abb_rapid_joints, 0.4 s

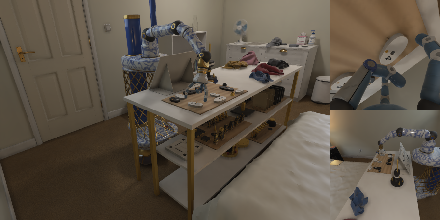R joints -2 75 -17 52 -5 47 76, 698 -147 806, 10 -35 -93, 25 -90 36, 97, tips 0 27 97, 62 35 147, -62 35 147. Torso joints 583. Base. Camera 1457 -1053 1249, -70 59 -40, 66 75 -5
MoveAbsJ [-1.7,75.1,-16.8,51.9,-5.3,47.4,76.1], vmax, fine, tool0;
g_MoveTo 96.6;
Set_thumb [0.0,26.6,96.5];
Set_index [61.8,35.1,146.9];
Set_middle [-61.8,35.4,147.0];
Set_torso [582.8];
Set_base [0.0,0.0,0.0];

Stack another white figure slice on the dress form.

MoveAbsJ [-1.8,75.5,-16.9,51.8,-5.3,46.7,76.2], vmax, fine, tool0;
g_MoveTo 97.2;
Set_thumb [0.0,27.6,99.2];
Set_index [61.7,34.8,146.5];
Set_middle [-61.8,35.3,147.1];
